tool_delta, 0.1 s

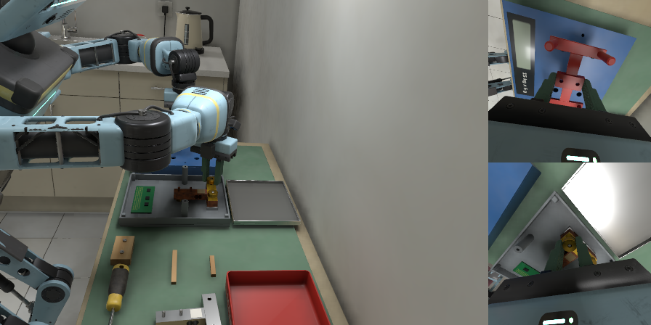R -38 521 964, 0 100 1, 92 0 -39, 24. L -147 476 1190, 1 100 0, 99 -1 12, 50. Base. Camera 1393, 4 43 90, 100 -9 0

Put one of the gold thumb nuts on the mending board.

R499500500500500440476 L500500499500500500490 B500500500
